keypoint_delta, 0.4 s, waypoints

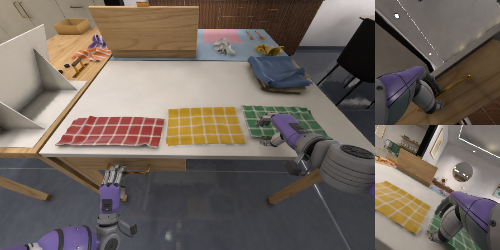R 243 380 286, -16 89 43, -5 -44 90, 43, tips 15 18 125, 21 76 126, 4 76 126, -13 76 122. L -249 546 223, -1 26 97, 0 97 -26, 19, tips 15 -32 124, 21 -65 125, 4 -67 125, -13 -66 122. Base. Head 0 50. Camera 1252, 0 77 64, 100 0 0

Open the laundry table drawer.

R500500499500498506500502498t500500500i500500500m500500500r500500500 L500500500500496500501504498t500500501i500501500m500503500r500503500 B501500500 E501499
